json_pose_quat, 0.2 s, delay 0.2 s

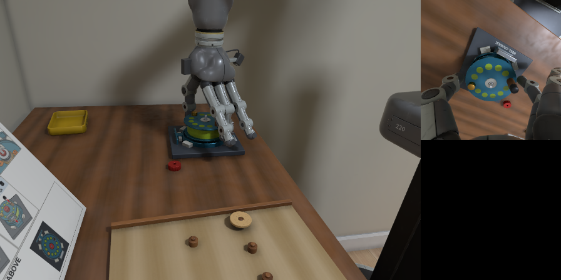R 430 -311 856, 0 0 -100, -31 95 0, 117, tips 0 -71 176, 30 122 159, 0 69 178, -30 125 157. Base. Camera 639 310 1143, -30 -84 -46, -95 32 5
{"arm": {"position": [0.430, -0.311, 0.856], "rotation": [0.001, 0.155, -0.988, -0.001], "gripper": 0.117, "thumb": [0.000, -0.071, 0.176], "index": [0.030, 0.122, 0.159], "middle": [0.000, 0.069, 0.178], "ring": [-0.030, 0.125, 0.157]}, "base": [0.000, 0.000, 0.000]}

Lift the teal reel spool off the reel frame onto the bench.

{"arm": {"position": [0.431, -0.310, 0.851], "rotation": [0.000, 0.155, -0.988, 0.000], "gripper": 0.116, "thumb": [0.000, -0.069, 0.176], "index": [0.030, 0.125, 0.157], "middle": [0.000, 0.067, 0.178]}}
